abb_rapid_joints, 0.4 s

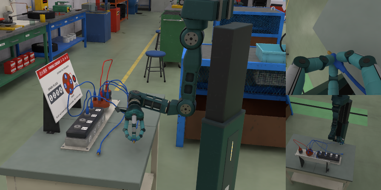R joints -26 -6 106 87 -104 101, 185 280 942, -45 54 -71, 44 -56 -70, 8, tips 0 -7 148, 13 8 151, -13 8 152. Torso joints 750. Base. Camera -705 1374 1659, 57 -74 -34, -79 -62 3
MoveAbsJ [-25.6,-5.5,106.4,87.0,-103.9,100.6], vmax, fine, tool0;
g_MoveTo 8.1;
Set_thumb [0.0,-6.6,147.9];
Set_index [13.4,7.7,151.1];
Set_middle [-13.0,7.5,151.6];
Set_torso [750.1];
Set_base [0.0,0.0,0.0];

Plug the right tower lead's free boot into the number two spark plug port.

MoveAbsJ [-27.5,11.1,115.6,74.9,-108.1,123.2], vmax, fine, tool0;
g_MoveTo 0.0;
Set_thumb [0.0,-2.1,145.5];
Set_index [-6.6,-1.3,139.1];
Set_middle [8.0,-2.5,138.6];
